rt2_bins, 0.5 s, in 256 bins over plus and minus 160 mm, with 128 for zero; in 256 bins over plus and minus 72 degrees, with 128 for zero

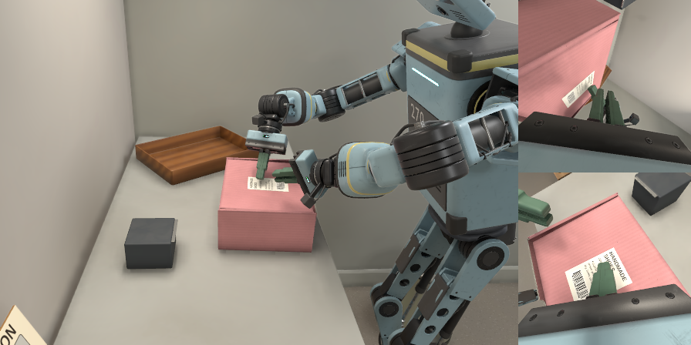R 515 -46 144, 20 60 -78, 95 -31 0, 0. L 476 63 195, 68 -63 -36, 45 -3 89, 6. Base. Camera 606 1121 713, -7 -90 -43, -100 6 4

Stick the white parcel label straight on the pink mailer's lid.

0 125 128 124 128 128 128 255 173 169 142 128 127 128 148 128 128 128
